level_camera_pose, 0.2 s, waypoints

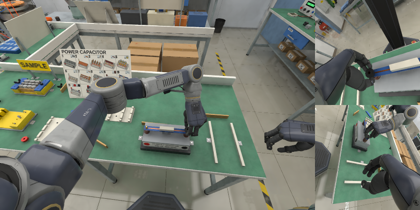R 406 444 180, 0 100 0, -85 0 52, 15, tips 15 32 124, 24 62 125, 6 62 125, -10 40 66, -21 39 59. L 134 514 291, 0 100 -3, -19 3 98, 25, tips 16 -25 124, 24 -65 125, 6 -64 126, -11 -43 56, -22 -42 51. Base. Head 6 50. Camera 650, 0 77 64, 100 0 0
R602611295500600500415500552015t500500500i500500500m500500500r500500500l500500500 L533629323500600497481503598025t500500500i500500500m500500500r500500500l500500500 B500500500 E500500

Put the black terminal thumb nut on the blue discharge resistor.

R602611295501600500414500551016i500500499l501500500 L532622323500600497480503598030t500504500i499497500m500497500l501501501 E499499
